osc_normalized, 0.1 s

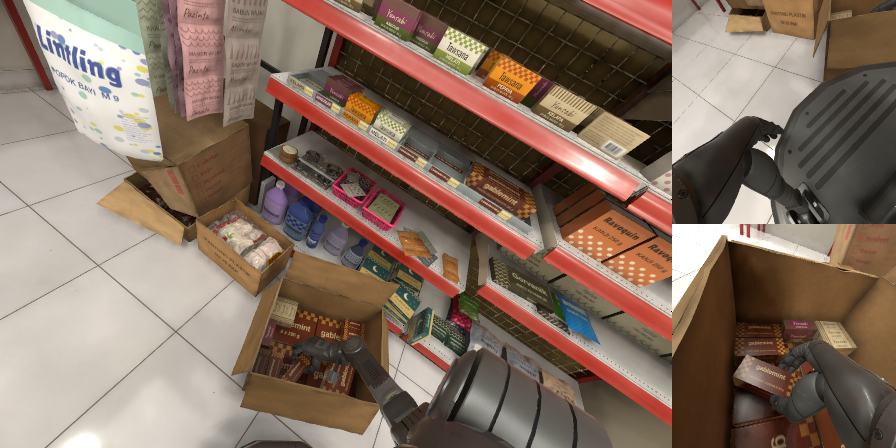R 283 -353 149, -9 33 -94, 99 13 -6, 35, tips 15 23 124, 24 73 125, 6 73 125, -10 41 57, -21 41 52. L 170 131 304, -35 -13 -93, -91 28 31, 96, tips 15 12 123, 21 -106 124, 4 -106 125, -13 -107 122, -28 -104 102. Base. Head -48 29. Camera 285 -69 1050, 30 -65 -69, -66 -67 34

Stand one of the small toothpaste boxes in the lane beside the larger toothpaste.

[-0.003, 0.000, 0.054, 0.000, 0.000, 0.000, 0.59, 0.002, 0.008, 0.001, 0.000, 0.000, 0.000, -0.002, 0.000, 0.006, 0.000, 0.000, 0.000, 0.000, 0.000, 0.000, 0.000, 0.000, 0.000, 0.000, 0.000, 0.000, -1.00, 0.000, 0.000, 0.000, 0.000, 0.000, 0.000, 0.000, 0.000, 0.000, 0.000, 0.000, 0.000, 0.000, 0.000, 0.000, 0.000, 0.000, 0.000, 0.000, 0.000]
